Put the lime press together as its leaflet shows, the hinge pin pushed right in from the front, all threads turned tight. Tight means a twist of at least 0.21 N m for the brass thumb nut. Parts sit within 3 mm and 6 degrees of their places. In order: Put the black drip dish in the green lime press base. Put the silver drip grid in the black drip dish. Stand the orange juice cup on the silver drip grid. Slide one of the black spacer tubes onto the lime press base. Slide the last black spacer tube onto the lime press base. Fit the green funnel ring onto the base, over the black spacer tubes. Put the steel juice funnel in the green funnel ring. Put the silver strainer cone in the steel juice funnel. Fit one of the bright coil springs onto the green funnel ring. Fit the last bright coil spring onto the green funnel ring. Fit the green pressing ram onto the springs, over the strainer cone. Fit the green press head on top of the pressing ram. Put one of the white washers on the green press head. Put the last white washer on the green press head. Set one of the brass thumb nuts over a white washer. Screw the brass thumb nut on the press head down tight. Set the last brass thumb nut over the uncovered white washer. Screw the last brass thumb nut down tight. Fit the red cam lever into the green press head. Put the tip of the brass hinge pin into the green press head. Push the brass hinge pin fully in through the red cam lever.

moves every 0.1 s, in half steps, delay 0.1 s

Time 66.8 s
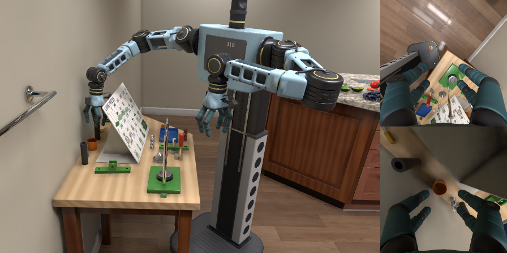C523 R396639576494600493574500433052t519466631i519534631m481534631r481466631e445549632 L525599482500600499418500443054t518535631i519465631m481464631r481535631e591549443

R489560497500562500500
R485556498500554500500
R482552498500542503500
R483540499500528503500
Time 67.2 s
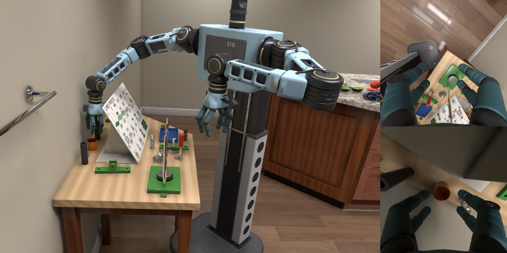C523 R394649576492600495549499413052t519466631i519534631m481534631r481466631e444556628 L525599482500600499418500443054t518535631i519465631m481464631r481535631e591549443

R487528501500516503500
R493514501
hold
R500502500
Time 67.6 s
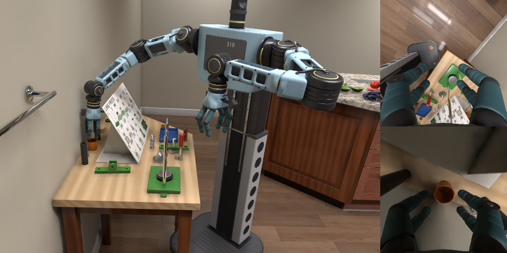C523 R391653576491599496541500409052t519466631i519534631m481534631r481466631e444560625 L525599482500600499418500443054t518535631i519465631m481464631r481535631e591549443

hold
hold
R503498500
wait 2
R503498500
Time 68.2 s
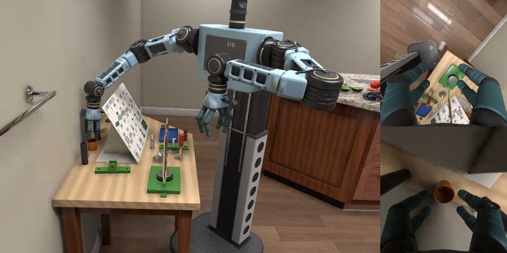C523 R391654576491599496540500409052t519466631i519534631m481534631r481466631e444561625 L525599482500600500418500443054t518535631i519465631m481464631r481535631e591549443

Re490486493
Re486478488
Re482468487
Re484472485
Re484470485
